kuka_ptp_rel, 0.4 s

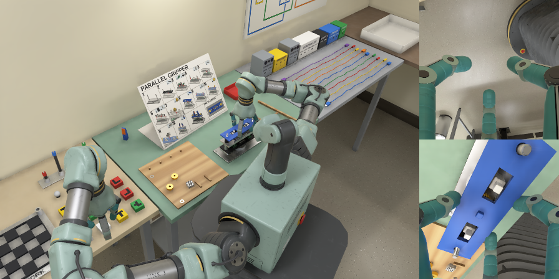R joints 51 84 -39 124 -132 127 8, 334 -434 110, 1 0 -100, -97 26 -1, 66, tips 0 -46 146, 32 22 146, -32 22 146. L joints 140 61 -108 116 -105 131 -83, 353 321 298, 0 0 -100, 0 -100 0, 50, tips 0 33 147, 29 -16 147, -29 -17 146. Torso joints 282. Base. Camera -174 647 1130, 39 -63 -67, -84 -55 3

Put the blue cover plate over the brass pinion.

R: PTP_REL {A1 -1.13, A2 0.14, A3 -0.21, A4 -0.08, A5 0.32, A6 -1.79, A7 0.79}
R: GRIP(51.5)
L: GRIP(50.5)
